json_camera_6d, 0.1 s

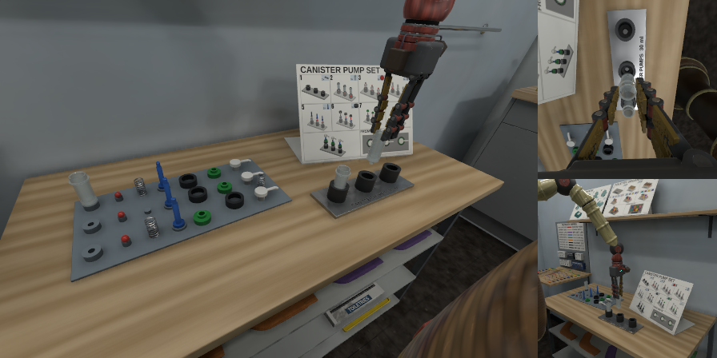R 267 -119 563, -7 82 57, 49 53 -69, 28. Base. Camera 397, 6 -82 -57
{"arm": {"position": [0.267, -0.119, 0.563], "rotation": [0.869, -0.234, 0.435, 0.490, 0.526, -0.695], "gripper": 0.028}, "base": [0.000, 0.000, 0.000]}

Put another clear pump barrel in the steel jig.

{"arm": {"position": [0.271, -0.103, 0.579], "rotation": [0.870, -0.243, 0.430, 0.490, 0.527, -0.694], "gripper": 0.026}, "base": [0.000, 0.000, 0.000]}
